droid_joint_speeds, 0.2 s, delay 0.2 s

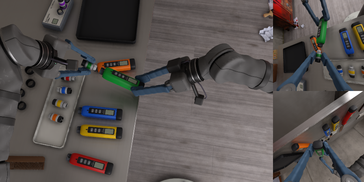R joints 52 34 -59 103 90 -57 28, 574 30 90, 29 78 -56, -72 56 41, 34. L joints 77 33 -67 64 -109 96 -145, 679 154 122, 6 -54 -84, -58 67 -47, 20. Camera 326 143 798, 31 -13 -94, -37 -93 1

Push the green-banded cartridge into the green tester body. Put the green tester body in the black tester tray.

[0.00, 0.00, 0.00, 0.00, 0.00, 0.00, 0.00, 1.00, 0.07, -0.20, -0.07, -0.62, 0.28, 0.43, -0.66, 1.00]
